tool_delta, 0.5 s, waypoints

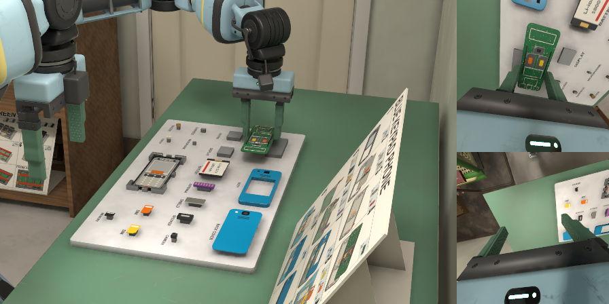R -223 449 920, 0 100 0, 25 0 97, 110. L 74 615 1363, 0 100 0, -97 0 24, 51. Base. Camera 1468, 1 44 90, 100 -1 0

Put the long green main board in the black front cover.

R500500500 L602619499500500501497
